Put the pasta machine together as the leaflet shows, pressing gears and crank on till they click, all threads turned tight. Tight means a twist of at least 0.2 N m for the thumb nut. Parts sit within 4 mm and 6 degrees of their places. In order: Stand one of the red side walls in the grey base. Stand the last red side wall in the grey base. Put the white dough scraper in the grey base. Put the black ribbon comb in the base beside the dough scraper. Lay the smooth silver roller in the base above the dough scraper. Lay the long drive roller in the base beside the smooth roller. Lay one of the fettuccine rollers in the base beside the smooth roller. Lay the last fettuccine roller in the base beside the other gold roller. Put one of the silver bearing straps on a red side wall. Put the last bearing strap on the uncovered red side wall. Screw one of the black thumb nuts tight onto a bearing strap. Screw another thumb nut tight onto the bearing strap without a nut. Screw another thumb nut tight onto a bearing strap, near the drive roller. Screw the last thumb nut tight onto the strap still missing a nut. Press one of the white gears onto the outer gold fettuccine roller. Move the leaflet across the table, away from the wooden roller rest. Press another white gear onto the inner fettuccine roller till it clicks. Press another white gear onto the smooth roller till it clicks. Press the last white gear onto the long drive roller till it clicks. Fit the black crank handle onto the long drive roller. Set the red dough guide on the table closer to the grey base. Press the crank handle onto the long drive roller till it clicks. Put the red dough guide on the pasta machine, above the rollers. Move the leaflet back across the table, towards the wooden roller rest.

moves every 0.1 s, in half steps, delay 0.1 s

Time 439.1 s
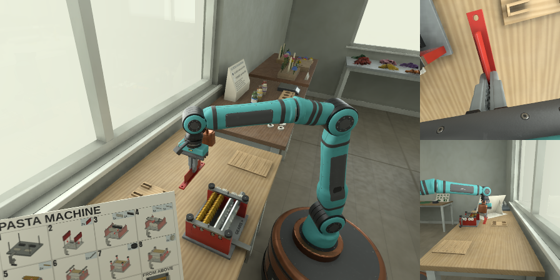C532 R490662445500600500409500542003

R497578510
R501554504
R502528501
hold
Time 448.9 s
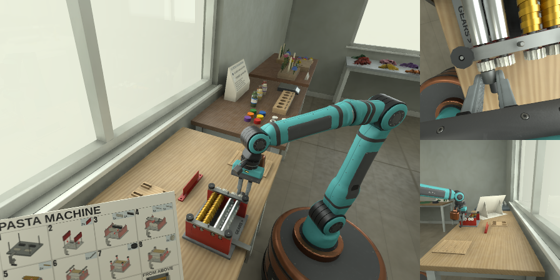C532 R540667420492598482409500542020

R498498491
R498496491
R496498491
R495498488
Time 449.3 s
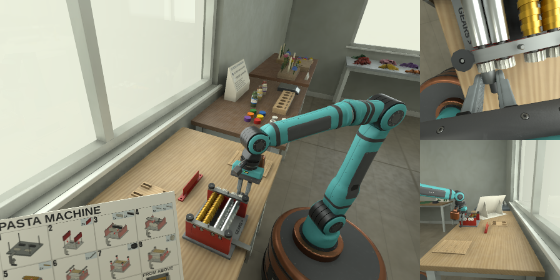C532 R540667419492598483409500542020

hold
R498498487
hold
R499498489
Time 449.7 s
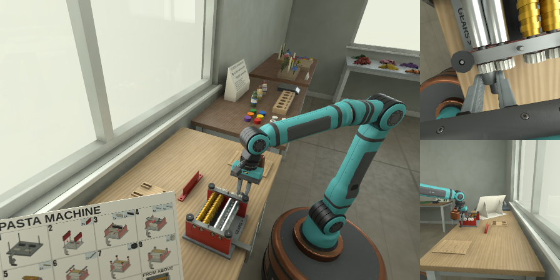C532 R540667419492598483409500543020

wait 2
R499498496
R502498501
R505498504
R506498508
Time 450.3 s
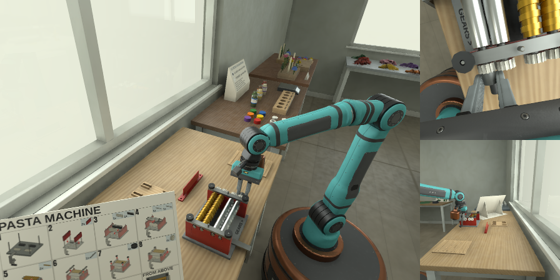C532 R540667419492598483409500542020

hold
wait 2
R505498504
R505498505
hold
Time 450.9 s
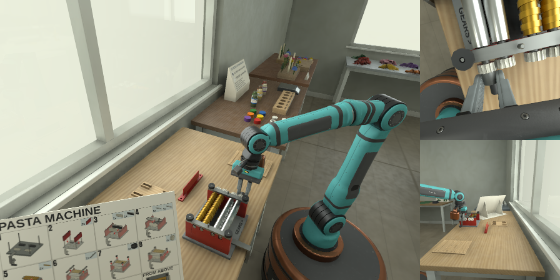C532 R540667419492598482409500542020

hold
R504498501
R501498498
R501498496
R501498498500500500511
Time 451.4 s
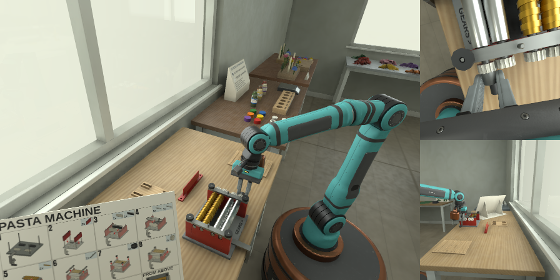C532 R540667419492598482409500542020

hold
hold
hold
R502494501
R503480503
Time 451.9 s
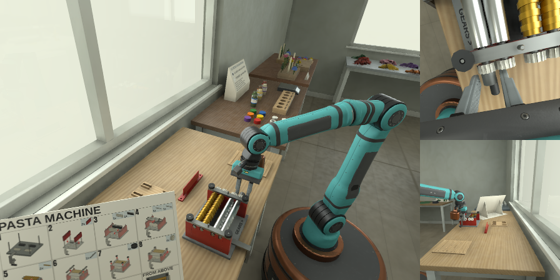C532 R540667419492598482409500542031

R503462505
R495450511
R480450517502500499500
R447458533507500498500
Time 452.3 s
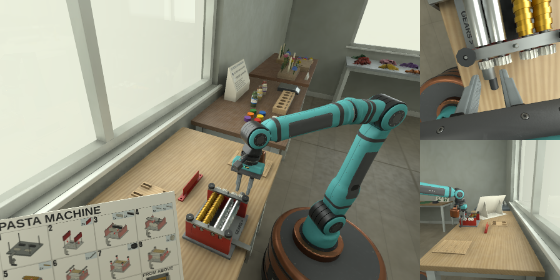C532 R539661420492598482409500542031

R418468547509500496500
R398478558512500495500
R398486558510500495500
R415492549509500496500
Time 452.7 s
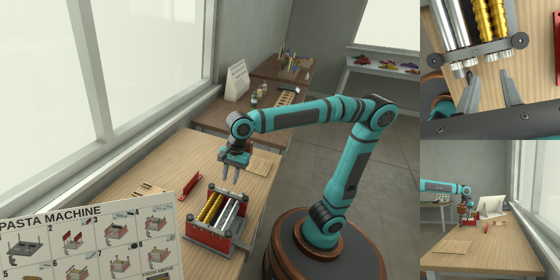C532 R525655428494599487409500542031

R432496541507500498500
R432498541509500498500
R419504550509500496500
R401514557511502497500
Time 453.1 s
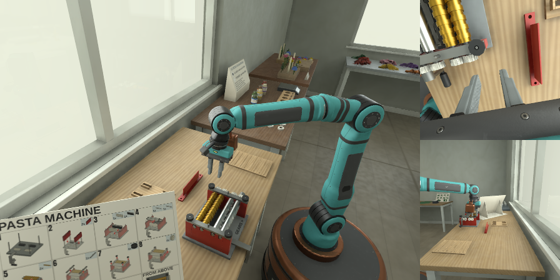C532 R511655436497600492409500542031

R396524560511502497500
R410540553509500496500
R432552541507500498500
R462552524504500499500
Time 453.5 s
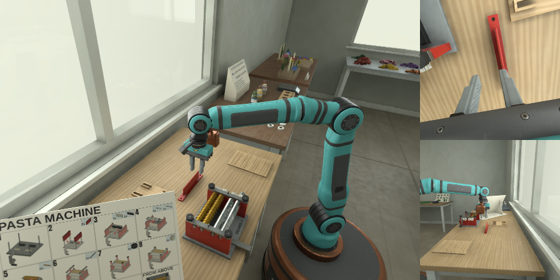C532 R493660445500600498409500542031

R484542512
R499526504
hold
R502500501
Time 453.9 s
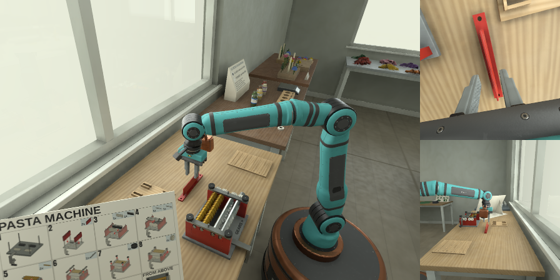C532 R490668447500600500409500542031

hold
hold
R502508501500500500495
R502520501500500500489
R502536501
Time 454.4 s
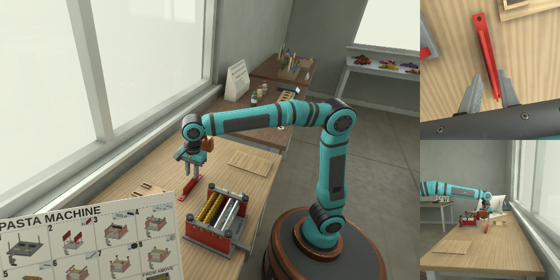C532 R490669447500600500409500543020

R502542501500500500496
R502540501
R500530500
R502516501
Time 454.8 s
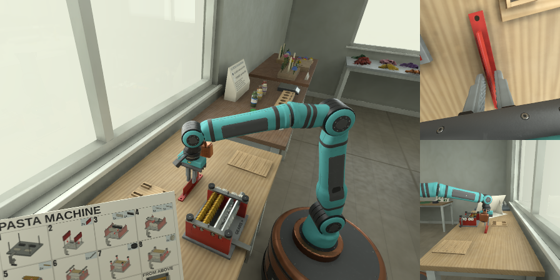C532 R489676447500600500409500543016

hold
hold
R502496501500500500484
hold
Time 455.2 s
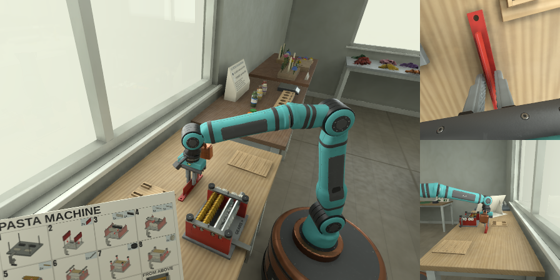C532 R489678447500600500409500543016

hold
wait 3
R502476501
R504452499
R505414495
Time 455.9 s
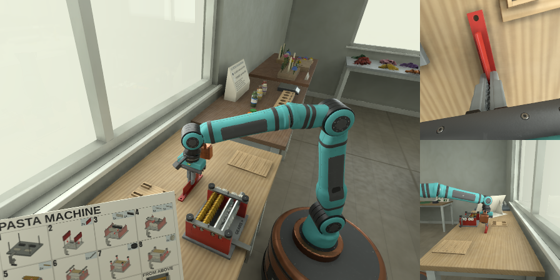C532 R489678447500600500409500543003

R510390488
R515374475
R524376461
R533388443
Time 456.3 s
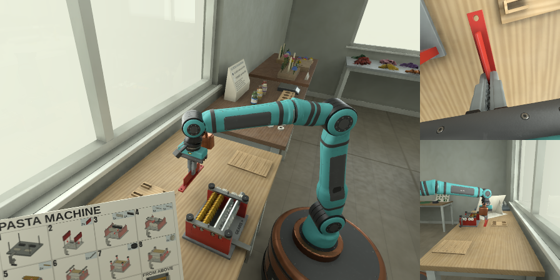C532 R490661445500600500409500543003

R542406427
R548430412
R553452409
R546472419
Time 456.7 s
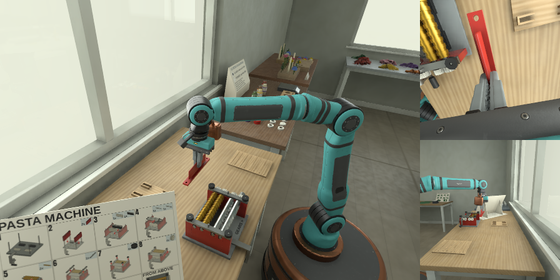C532 R497644433500600500409500543003

R540488432
R538496432
R543498421
R553502403
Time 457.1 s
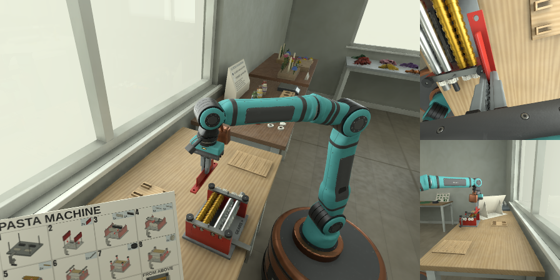C532 R504641420500600500410500543003

R559508396
R555520403
R545526423
R528534452
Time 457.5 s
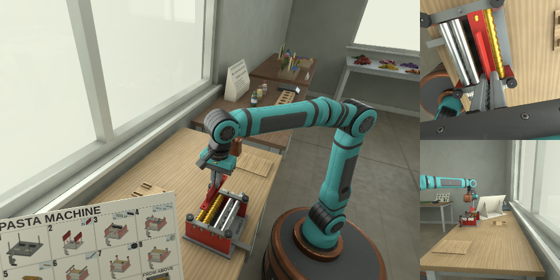C532 R513642402500600500410499543003

R515532477
R506522493
hold
hold
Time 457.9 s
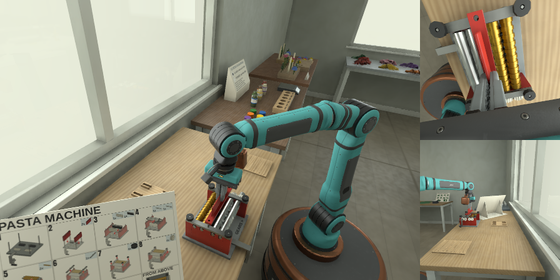C532 R517649396500600500409500542003

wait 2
R503498503
R503502503
R503504503
R501506502
